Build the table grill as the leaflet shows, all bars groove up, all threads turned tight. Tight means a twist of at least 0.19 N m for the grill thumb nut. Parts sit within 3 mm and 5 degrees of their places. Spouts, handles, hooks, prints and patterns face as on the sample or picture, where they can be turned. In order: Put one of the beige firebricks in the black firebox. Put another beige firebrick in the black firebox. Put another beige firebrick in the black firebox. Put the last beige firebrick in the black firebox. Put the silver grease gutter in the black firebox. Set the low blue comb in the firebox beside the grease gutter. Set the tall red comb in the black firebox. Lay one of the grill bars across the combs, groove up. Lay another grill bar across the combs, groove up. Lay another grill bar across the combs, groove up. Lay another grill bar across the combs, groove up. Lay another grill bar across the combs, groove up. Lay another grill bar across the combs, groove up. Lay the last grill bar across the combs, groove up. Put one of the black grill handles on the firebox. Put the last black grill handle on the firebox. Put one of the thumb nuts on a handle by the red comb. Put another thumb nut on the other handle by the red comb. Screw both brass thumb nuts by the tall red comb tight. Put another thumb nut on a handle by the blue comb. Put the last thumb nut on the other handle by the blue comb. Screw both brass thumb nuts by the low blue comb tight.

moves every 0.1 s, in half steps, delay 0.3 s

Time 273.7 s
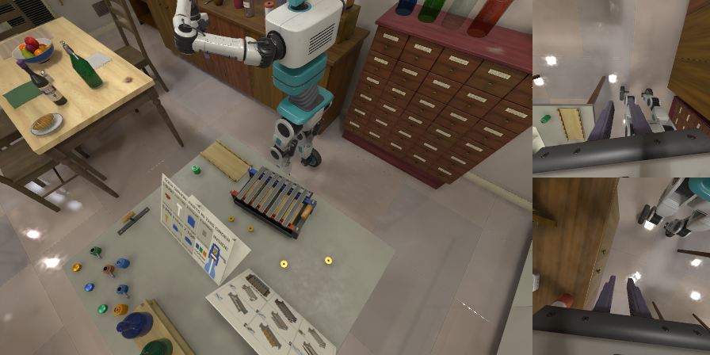C559 R521670642495600503447500415027e600611635 L421670542518598489553500585033e422613474

B507500499
B507500506
B515501518
B527501531
R493502501 L494504500 B539501543
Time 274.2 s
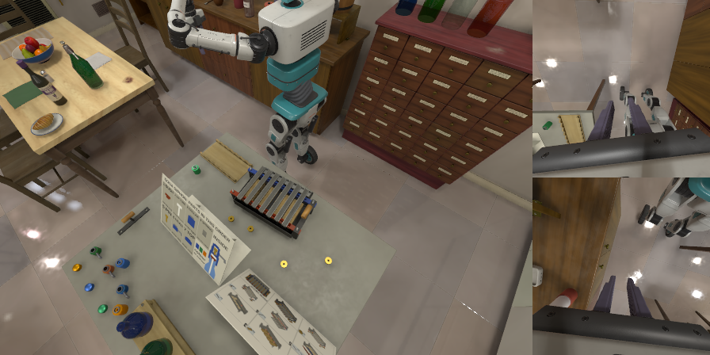C559 R516670649495600503446500416027e594611643 L415670550517598489554500584033e413613484

R494502503 B548502553
L497500500 B556503561
B561504568
R496500498 B564504572
L499502498 B565504573
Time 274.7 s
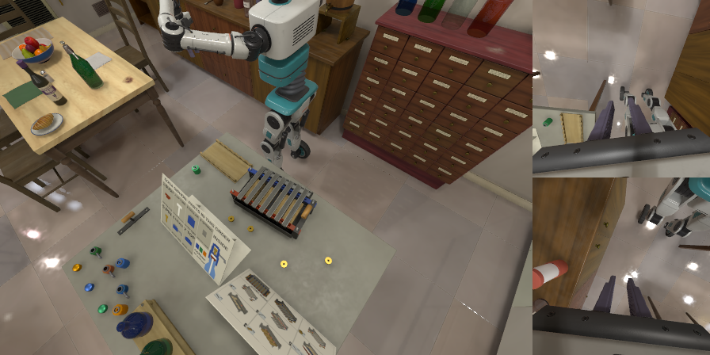C559 R483670657494600502460499409027e566611659 L398670543519598491540500592033e407613478

L501500497500498500500 B565504572
R500500500 B562505570
B557504565
B550503557
B542502547
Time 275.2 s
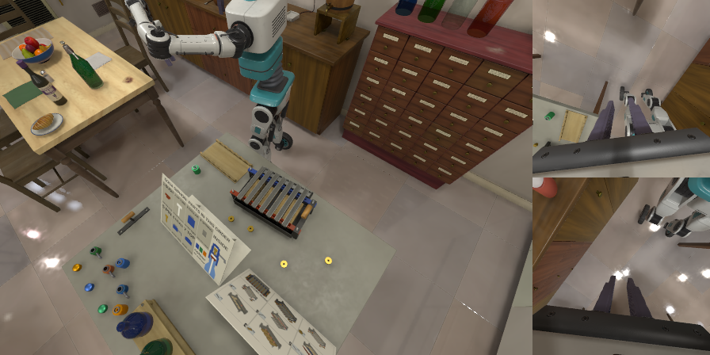C559 R420670658494600500486500401027e501610683 L369670526520598497513500599033e396613466

R504498501 L502498501 B533501536
B522500525
R504498501 L502498502500502500500 B510500512
R507498503 L503498504
hold
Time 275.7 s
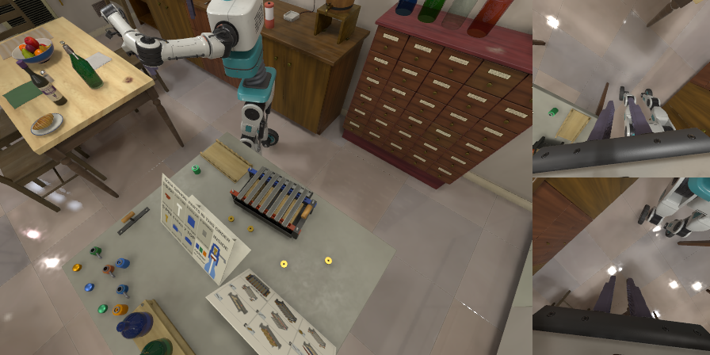C559 R379670649495600499504500400027e449610688 L353670510521598501495500600033e391613455

hold
hold
hold
R500500500
hold
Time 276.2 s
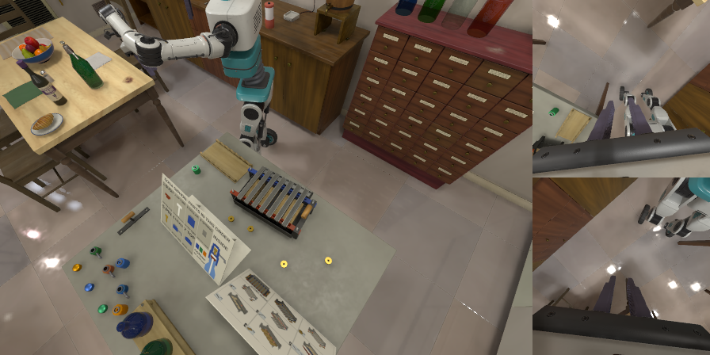C559 R377670649494600499505500400027e445611689 L353670509521598501494500600033e390613454

hold
B501500501
B505500506
B512500515
B520500525
B528501534
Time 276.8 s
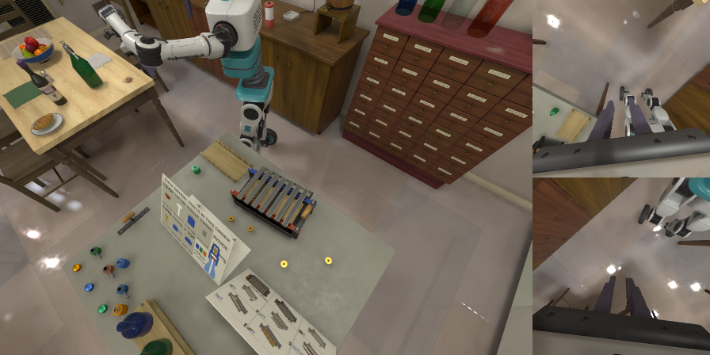C559 R377670648494600499506500400027e444611689 L352670509521598501494500600033e390613454

R496500499 L498502498 B536502542
B542502550
B547502558
L500500498 B552503564
R500500498 B557504569
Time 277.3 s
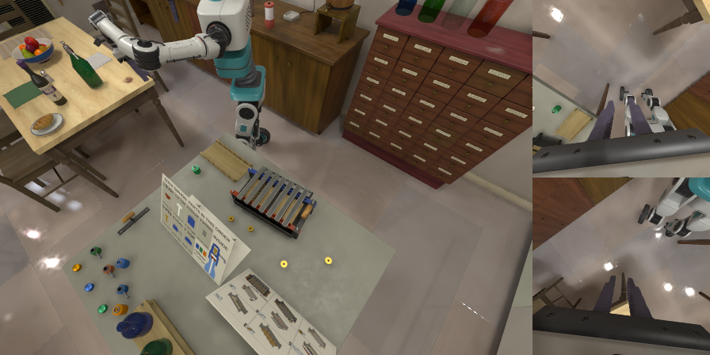C559 R352669638494600498518500402027e419611687 L345670496520598504482500598033e389613448

B561504574
B564504577
B565505580
B566505581
B566505581
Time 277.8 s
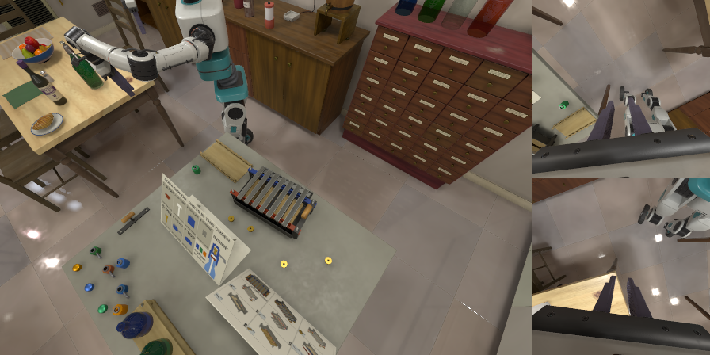C559 R305670606495600497542500409027e359611672 L335670468519598509458500591033e390613433

R501500498 B565505579
B564505577
L503500499 B561504574
B557504570
L502500501 B552503564
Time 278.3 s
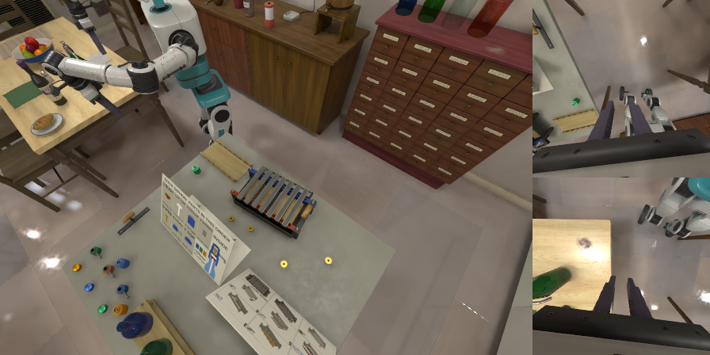C559 R262670555496600496568499426027e294610633 L332670432515598514432500574033e395613415

B547503558
B542502551
B536501543
B528501534
R500498503 L500498503 B521501526
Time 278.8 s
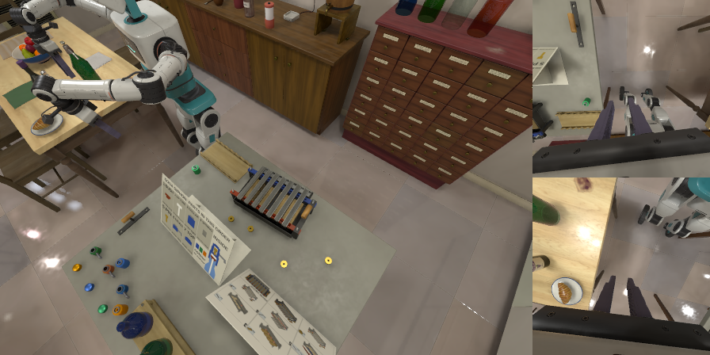C559 R240670506497600495584500445027e251610587 L339670403511598517416500555033e404613402

R501498504 L500498503 B513500517
L499500501
R498500504 B501500504
L500498503 B500500508
B500500516
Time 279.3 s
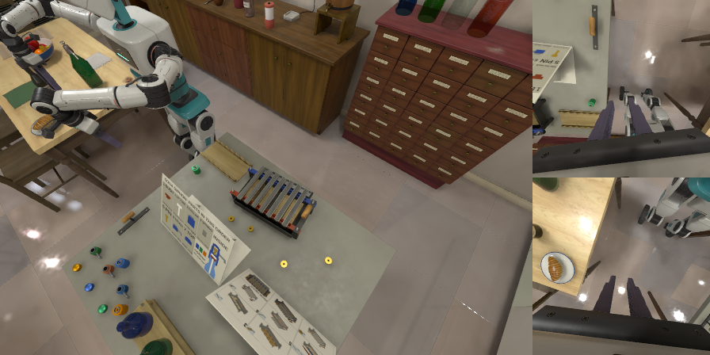C559 R235670483498600495589500454027e234611562 L343670392509598519411500546033e409613397

B500500524
R502500499 L503500500 B500500531
B500500537
R502500499 B500500543
B501500549
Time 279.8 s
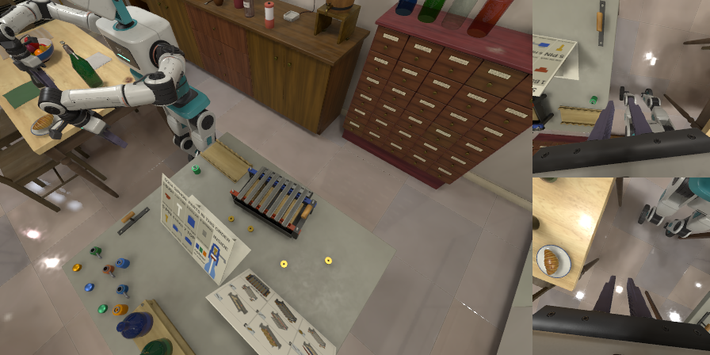C559 R237670477498600494591500459027e233611557 L350670391509598519409500541033e415613399

B501500555
L502500499 B500500560
R502500499 B500500565
B500500569
B500500573
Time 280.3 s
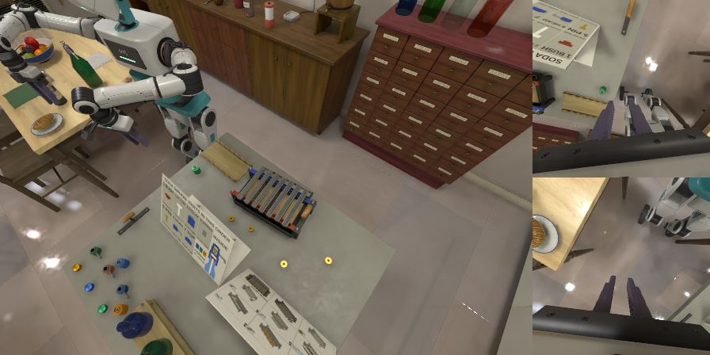C559 R247670455499600494597500477027e228611534 L374670391505598520403500523033e435613410

B500500576
B500500579
B500500581
B500500583
B500500584
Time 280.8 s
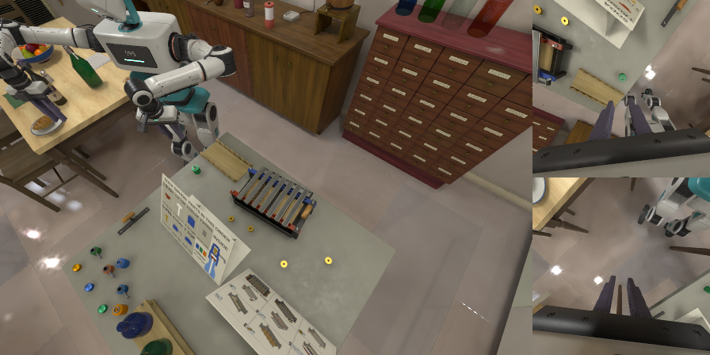C559 R269670426501600494600500504027e229611498 L409670400499598521400500496033e461613433

B500500584
B500500583
B500500582
B500500581
B500500579
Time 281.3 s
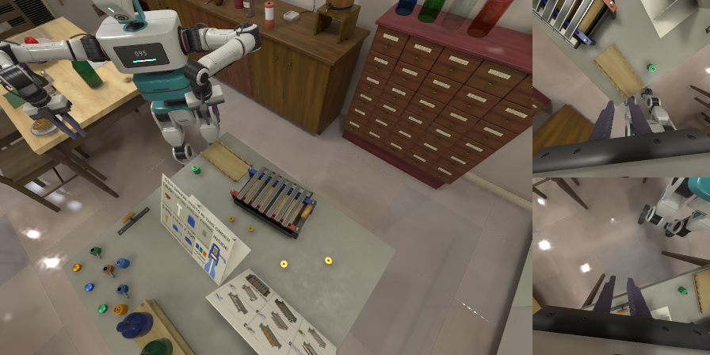C559 R303670402502600495594500535027e243611458 L444670421493598519406500465033e483613469

B500500577
B500500574
B500500570
B500500565
B500500560
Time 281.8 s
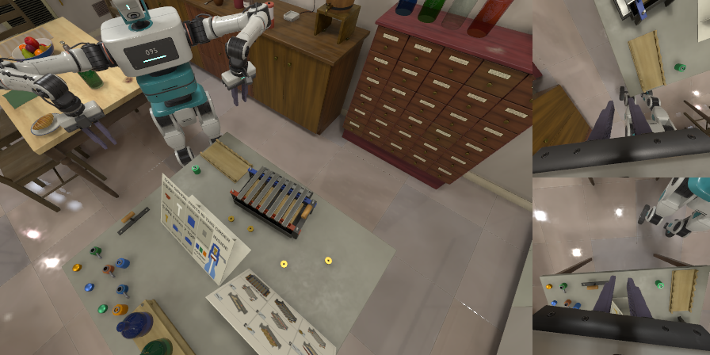C559 R341670390504600496579500561027e267611425 L470670450487598516421500438033e493613508

B500500555
B500500549
B500500543
R498500499 B500500537
L498500499 B500500531
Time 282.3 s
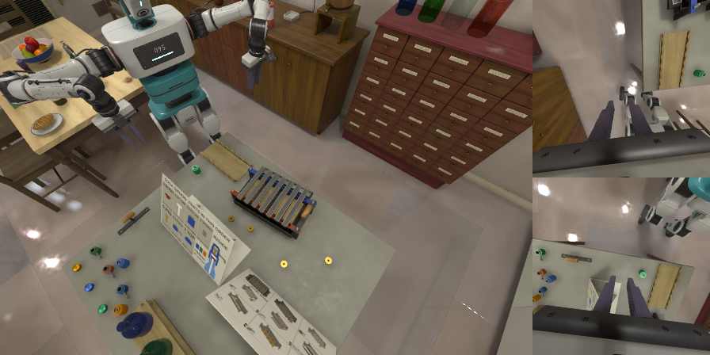C559 R371670389505600497563500578027e292611405 L483670477484598513438500422033e492613540

B500500525
B500500517
R497500500 L500500497 B500500510
hold
hold
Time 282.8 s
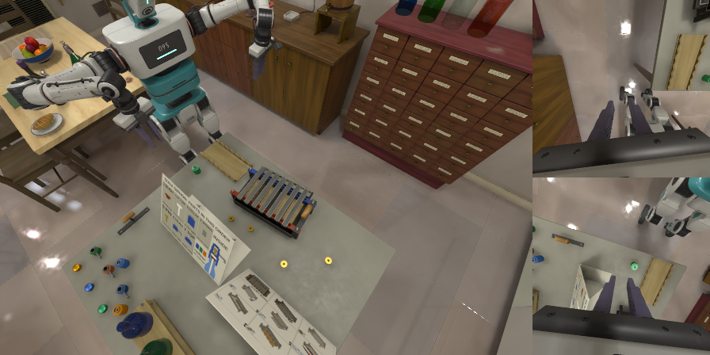C559 R387670391505600497553500585027e308611397 L487670492482598511448500415033e488613558

R491508492500494500517
R480518480500486500500
R469530469501478501500
R462538459501470501500
R456544453499466501500
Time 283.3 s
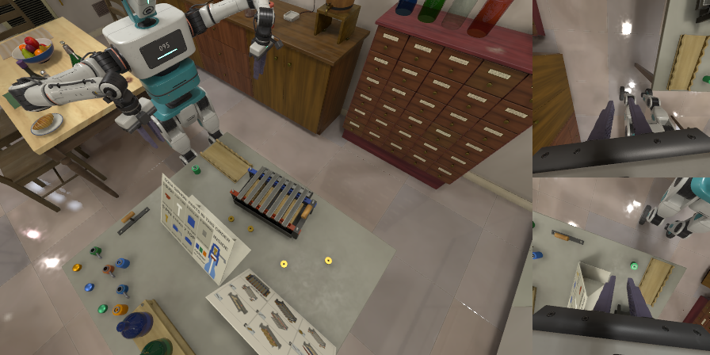C559 R387671390505600497549500587027e309611396 L487670493482598511448500414033e487613559

R453544451499466501500
R453544451500464503500
R453544451500464503500
R453544451499464501500
R453544451499464501500e475516509
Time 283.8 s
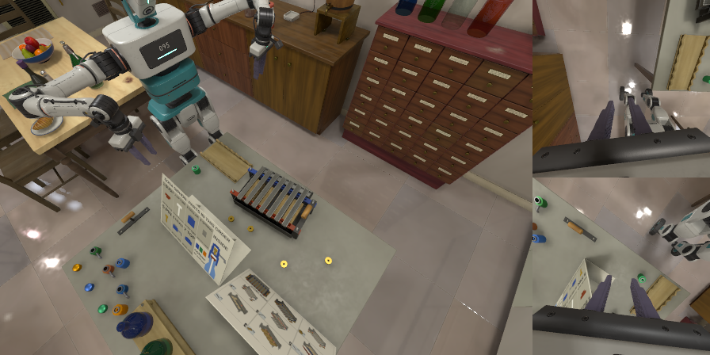C559 R376682379505600499522500598044e301619397 L487670493482598511448500414033e487613559

R452546452499466501500e483514506
R453544451499466501500e482512507
R455546452499464501500
R455546452499464501500
R453546451499464501500
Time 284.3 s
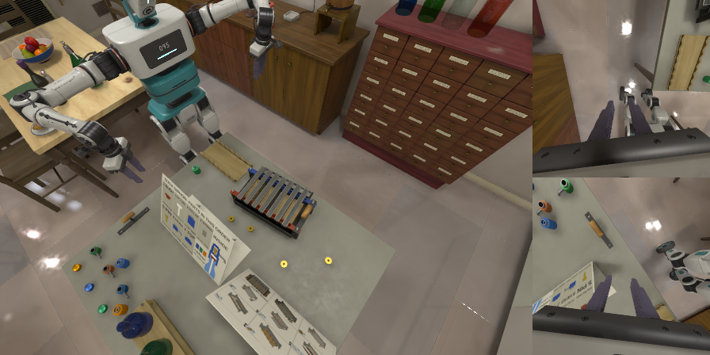C559 R363694365503600501489500599044e294625399 L487670493482598511448500414033e487613560

R452546449499464501500
R453548451499464501500
R453546451499464501500
R455546449496466501500
R455546449496466501500
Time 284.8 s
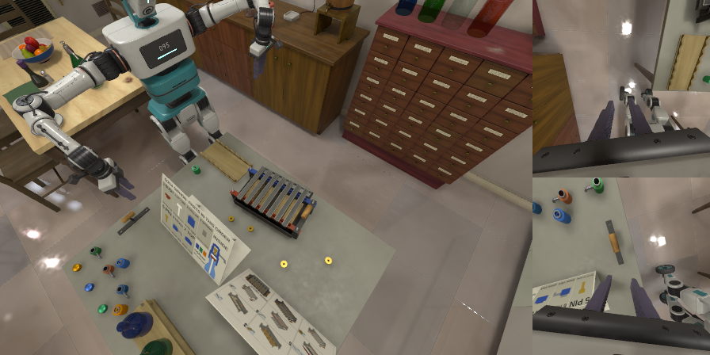C559 R350707352502600501456499590044e292628399 L487670493482598511448500414033e487613560

R456546453499466501500
R460544458499468501500e520506494
R472540469497478500500
R486532483497488500500
R494522494
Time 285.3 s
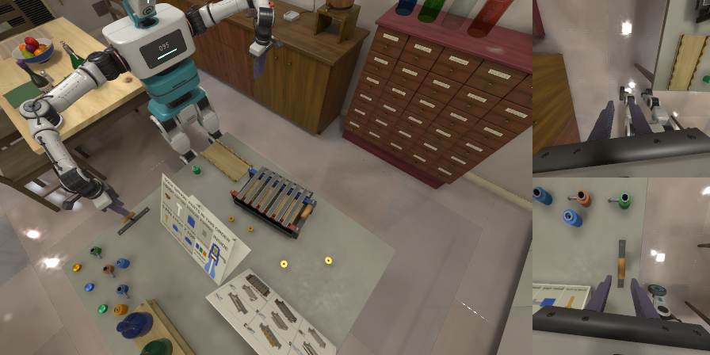C559 R338720339500600501430499571044e295632398 L487670493482598511448500414033e487613560

hold
hold
R500498500500500500500
hold
hold
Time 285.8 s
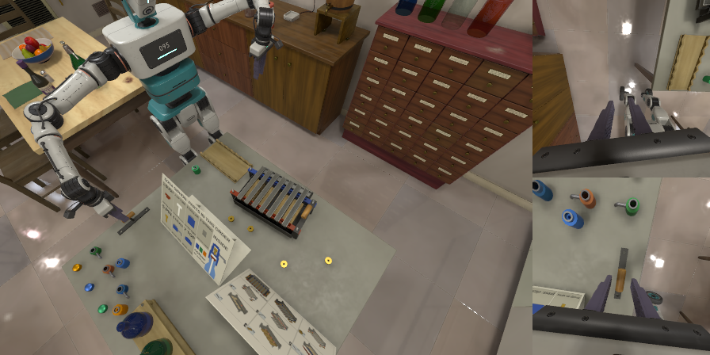C559 R335726335500600500424500565044e298634396 L487670493482598511448500414033e487613560

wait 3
R504516504
R509532508
R507546507
R503554500
R499556499
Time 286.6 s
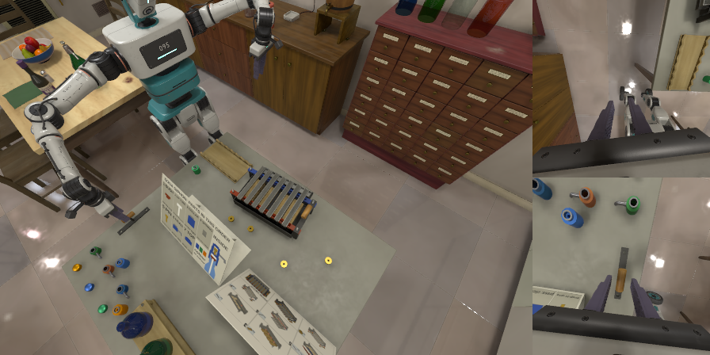C559 R335728336500600500424500565044e298634396 L487670493482598511448500414033e487613559

R500552500
R500540500
R500528500
R500514500
hold
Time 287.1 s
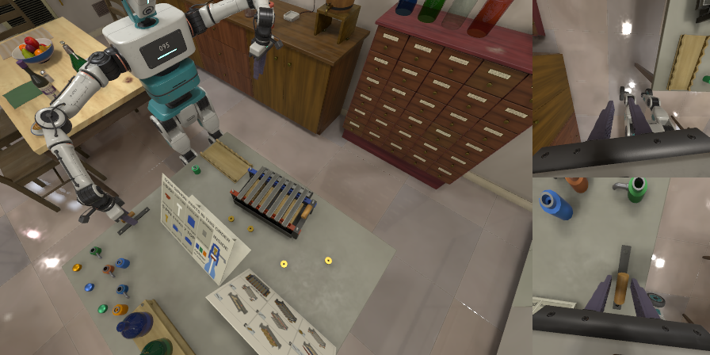C559 R336742336500600500424500565044e303639395 L487670493482598511448500414033e487613559

hold
R500500500500500500460
R500500500500500500460
R500500500500500500460
hold
R500500500500500500475
hold
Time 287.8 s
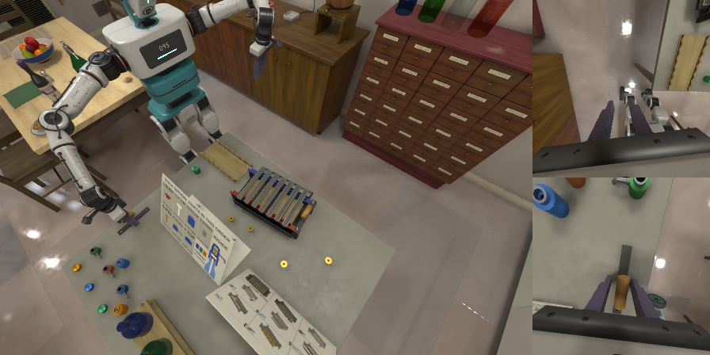C559 R336744336500600500424500565044e304641395 L487670493482598511448500414033e487613560

hold
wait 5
R500480503
R504458507e483472503
R517436517
R531426531
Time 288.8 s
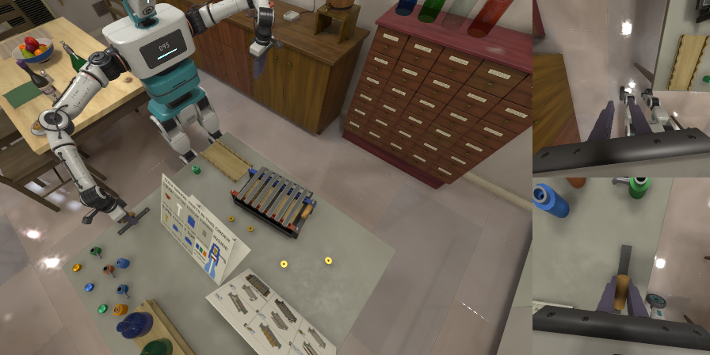C559 R336744337500600500424500565021e304641395 L487670493482598511448500414033e487613559

R541422544 L501500501
R548422551
R551422554
R551422554
R548424554
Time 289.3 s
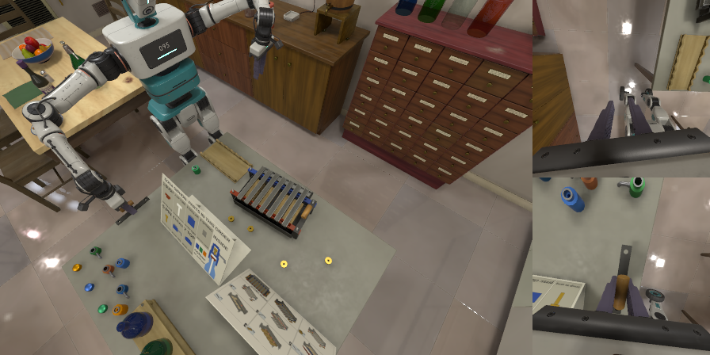C559 R343726344500600499424500565021e297633397 L487670493482598511448500414033e487613559

R548424554
R551422554e507478499
R552422555e516470496
R551424554
R550424555
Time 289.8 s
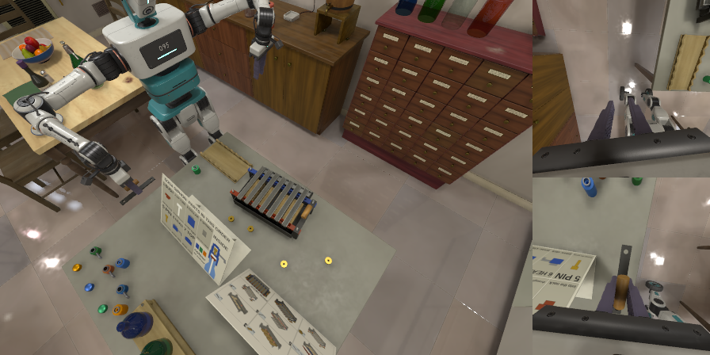C559 R357705359500600499424501565021e293629399 L488670493482598511448500414033e487613560

R551424554
R550424552
R548426551
R545430548
R535446538
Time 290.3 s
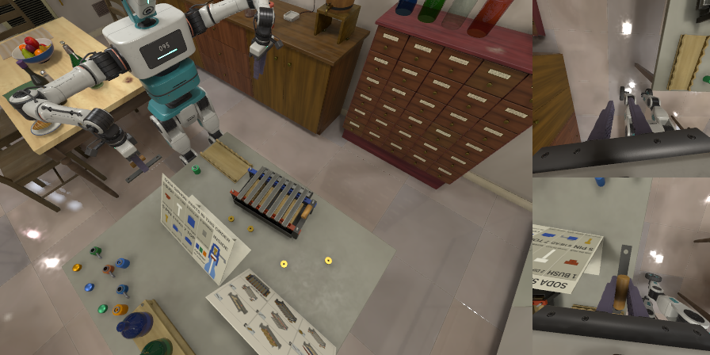C559 R370684373500600499424500565021e298621397 L488670493482598511448500414033e487613560

R523464525e520476500
R511482511
hold
R500500500
hold
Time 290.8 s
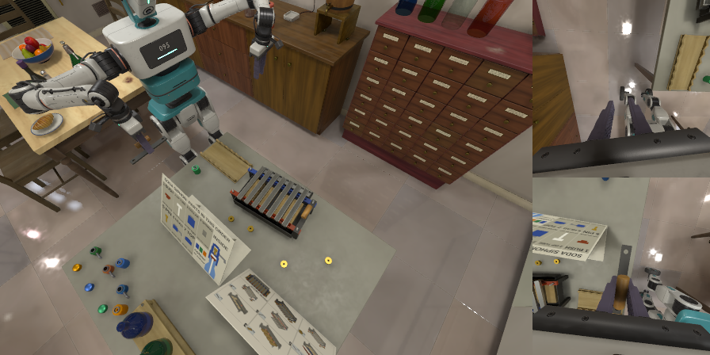C559 R380670383500600500424500565021e306614396 L488670493482598511448500414033e487613560

R499500501 L499500499 B500500501
B498500508
L500500500 B495500520
R501498501 B492500534
L501500504 B489500547
L501500504 B486499557
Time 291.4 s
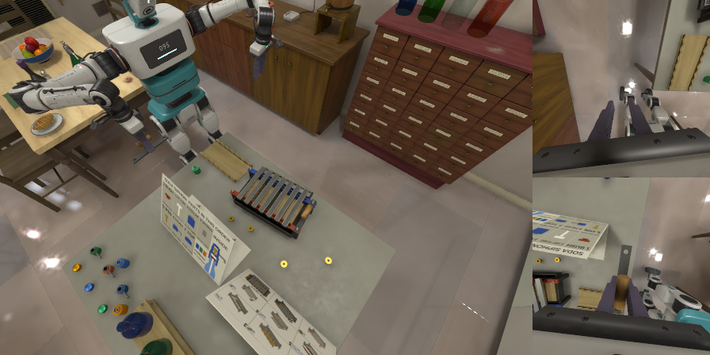C559 R382670384500600500423500564021e307613396 L487670495482598511450500414033e487613561

R501498502 B484499565
B483499571
R501498502 B482499573
B482499572
B483499569
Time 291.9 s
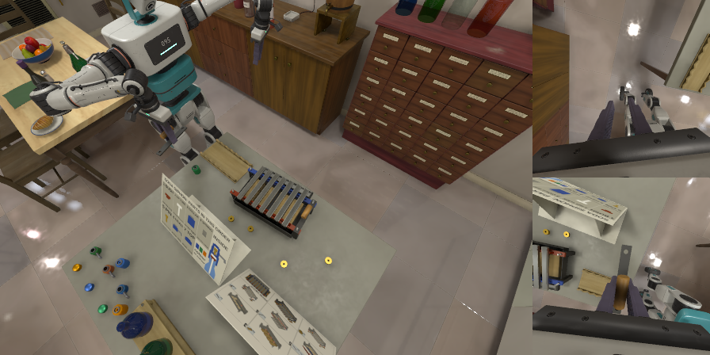C559 R404670396500600500412500547021e327613392 L484670526480598507468500405033e472613588

B485499563
B487499554
B490499543
R499500498 L499500498 B493499530
R499500496 B497500516
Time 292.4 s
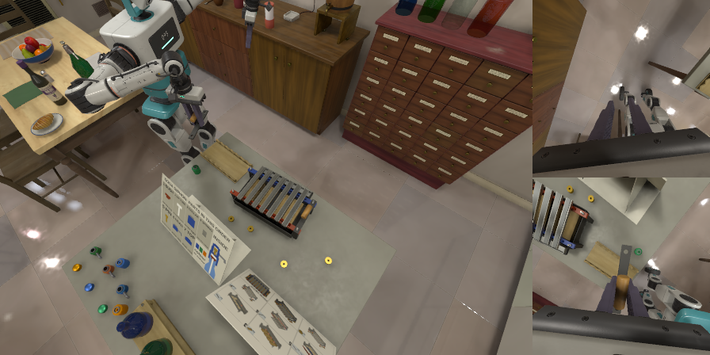C559 R427669417500600500403500523021e354613394 L471670564479598501494500400033e443613620

R499500496 L501500496 B499500507
B500500509
B500500518
L499500504 B500500530
R501498504 B500500540
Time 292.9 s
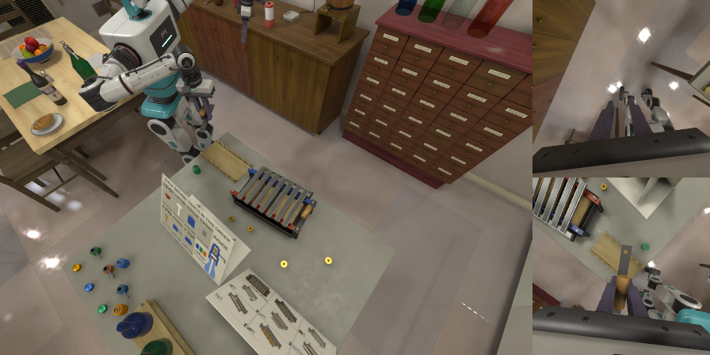C559 R433670424500600500401500515021e364613396 L466670574479598500502500400033e430613630

B500500549
B500500556
B500500563
R500498502 B500500569
L498500502 B500500574
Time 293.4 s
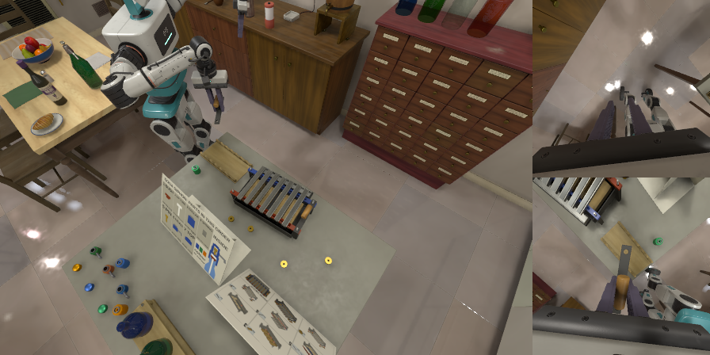C559 R447670438500600500400500501021e380613399 L458670591480598497516500401033e417613640

B500500577
B500500579
B500500580
B500500579
B500500576
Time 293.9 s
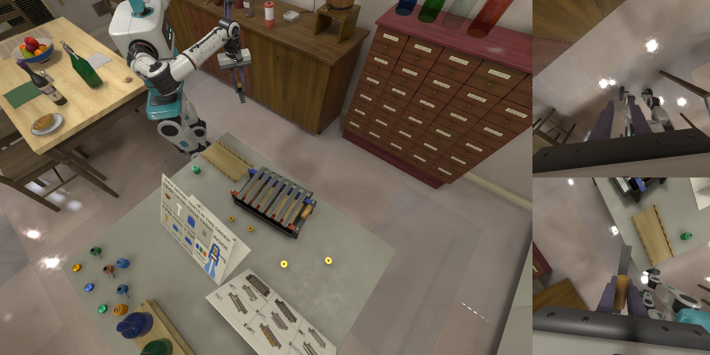C559 R468670469500600500404500474021e414613413 L437670619481598491542500409033e385613655

B500500572
B500500568
B500500562
B500500555
B500500546
